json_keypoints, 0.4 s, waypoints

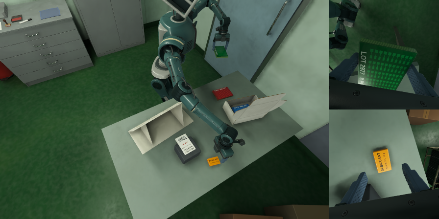R 449 -673 107, 8 -11 -99, 51 -85 14, 70. L 361 234 153, 11 -18 -98, 95 31 4, 95. Base. Camera 223 -1031 988, -14 54 -83, 96 27 1
{"right": {"points": [439.9, -659.3, 225.9, 426.0, -634.5, 100.8, 472.4, -711.2, 113.2]}, "left": {"points": [348.4, 256.6, 270.1, 415.5, 252.5, 155.3, 306.6, 216.4, 150.3]}, "base": [0.0, 0.0, 0.000]}

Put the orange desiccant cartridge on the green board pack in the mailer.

{"right": {"points": [435.6, -667.1, 152.6, 422.3, -643.3, 27.3, 467.0, -720.9, 40.5]}, "left": {"points": [416.3, 206.0, 257.8, 474.8, 187.2, 141.6, 368.3, 175.2, 139.3]}, "base": [-0.1, -0.2, 0.000]}
